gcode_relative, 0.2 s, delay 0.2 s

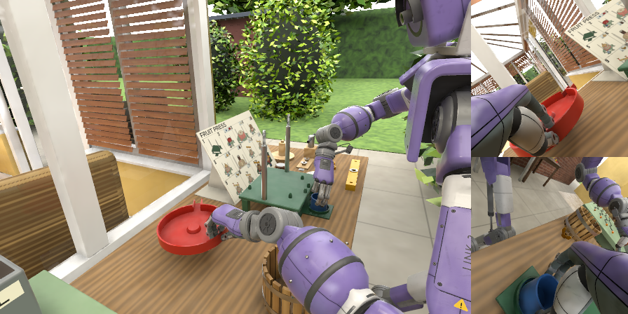R 345 -155 51, 18 3 -98, -25 97 -1, 50, tips 15 13 124, 23 78 126, 6 78 125, -10 43 56. L 520 204 92, 46 -12 -88, -85 21 -48, 0, tips 16 -41 123, 21 -54 126, 3 -52 125, -12 -55 121. Base. Camera 207 675 529, 45 -81 -37, -88 -47 -4

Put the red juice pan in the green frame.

T1 G91 G1 X0.0 Y0.0 Z0.0 A0.0 B0.0 C0.0 S35.1
T2 G91 G1 X0.3 Y0.2 Z3.1 A0.0 B-0.6 C-0.1 S0.0
